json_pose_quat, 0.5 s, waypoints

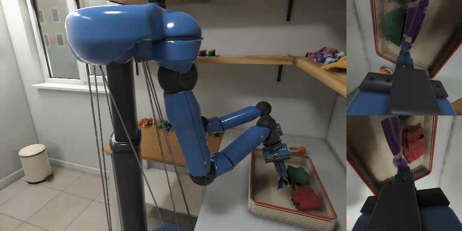R 529 -108 923, 37 -16 -92, 84 -37 40, 8. L 619 98 922, 37 -16 -91, -84 37 -40, 4. Base. Camera 26 -806 1460, 6 94 -35, 100 -8 -2
{"right": {"position": [0.529, -0.108, 0.923], "rotation": [0.171, 0.819, 0.535, 0.114], "gripper": 0.008}, "left": {"position": [0.619, 0.098, 0.922], "rotation": [0.113, -0.533, 0.821, -0.173], "gripper": 0.004}, "base": [0.000, 0.000, 0.000]}

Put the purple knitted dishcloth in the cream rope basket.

{"right": {"position": [0.541, -0.113, 0.878], "rotation": [0.142, 0.827, 0.536, 0.095], "gripper": 0.007}, "left": {"position": [0.631, 0.091, 0.878], "rotation": [0.093, -0.537, 0.827, -0.142], "gripper": 0.006}}
